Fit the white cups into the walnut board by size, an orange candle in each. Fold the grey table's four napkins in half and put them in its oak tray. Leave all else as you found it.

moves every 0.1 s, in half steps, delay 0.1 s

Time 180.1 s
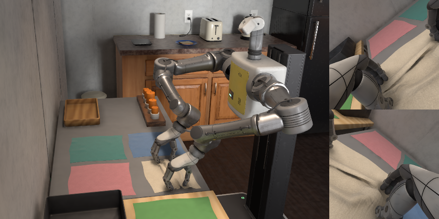C522 R503715616499600500403499477038t514524634i524579635m507577636r489578632e499636700 L516715569499600500597501523040t514478634i525422635m507422636r489422631e609624537

Rm499495499 Lt500501501
Rt500499501m499497499 Lm499500500
Rm499499499 Lt500500501i501502500m500498501
Rm500498500r500499500 Lt500501500m500499500
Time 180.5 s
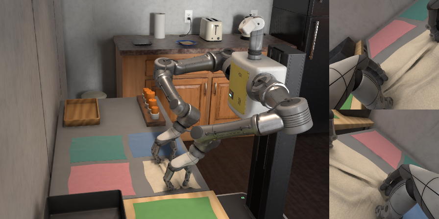C522 R503715616500600499403499477035t514525634i525579635m506573635r489578632e499636700 L517715569499600500597501523038t514477634i525421636m506424635r489422631e609624537

Rt500502500i500496500m500496500r500496500 Lt501497500i500504500m500503500r500503500
Rt501505500i500495500r500495500 Lt501495500i500506500m500505500r500504500
Ri500494500m500496500r500495500 Lr500504500
Rt501505500i500498500m500496501r500495500 Lt501494499i500502499m500505500r500504500
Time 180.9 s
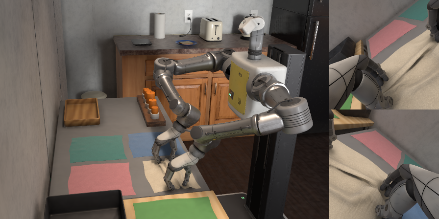C522 R503715616500600499403500477032t515526634i525579636m506569635r489574632e499636700 L517715569499600500597501523035t514476635i525423636m506427635r489425631e609624537

Rt501506500r500495500 Lt501493499m500505500r500504500
Rt501506500i500499499m500495500r500494500 Lm500505500r500504500
Rt501506499m501494499r500494500 Lt501495500m500501500r500504500
Rt501507500r500494500 Lt501496500i500499500r500504500
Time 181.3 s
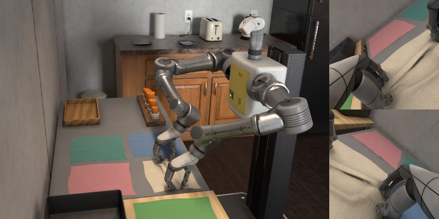C522 R504715616500600500403500477026t515529635i525578636m506564635r489567632e499636700 L517715569499600500597501523027t515471634i525424635m506430635r489430631e609624537

Rt501503499m500495500r500494500 L503504504500500500500t501496500r500504500
Rm500496500r500494500 Lt501495500r500504500
Rm500496500r500494500 Li500499500r500504500
Rm500495500r500494500 Lt501494500r500504500
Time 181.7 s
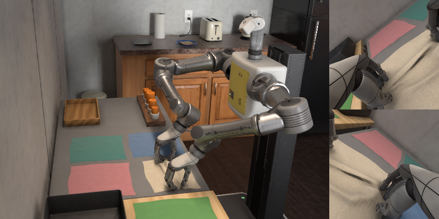C522 R504715616501600500403501477022t515530635i525578635m507559635r489561632e499636700 L517715569499600500597501523027t515469634i525423635m506429635r489434631e609624537

Rt500502500r500494500 Lt501494500r500504500
Ri500501500m500495500r500494500 L500506502t501492498i499503500m500502499r500495500
Rt501508499i500498500m500499500r500506499 L500506502t502481494i499509498m500506498
Rt502519495i499491499m499496498 Lt503471489i499515497m500509497r500495500
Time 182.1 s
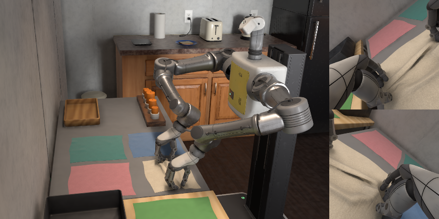C522 R504715616500600500403500477020t515530635i525578635m507553635r489552632e499636700 L517715569500600500597500523024t515468635i525424635m506430635r489435631e609624537

Rt503529490i499485497m499494496r500507500 Lt503473489i499513496
Rt503530489i499485496m499492496r500501500 Lt501485493m500506498r500501500
Rt502521491 Lt500490496i499508498
Rt501516493m500491496r500498500 Lt500490496
